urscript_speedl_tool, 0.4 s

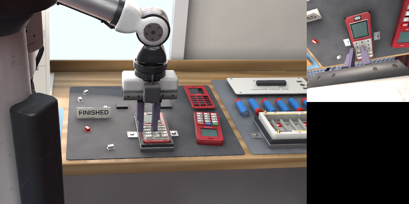R 15 515 880, 0 100 0, 99 0 14, 19. Base. Camera 554, 2 46 89, 100 -5 0

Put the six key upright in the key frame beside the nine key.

speedl(in_tool([0.000, 0.000, -0.025, 0.00, 0.00, 0.04]), a=5)
rq_move(193)
set_base([0.000, 0.000, 0.000])
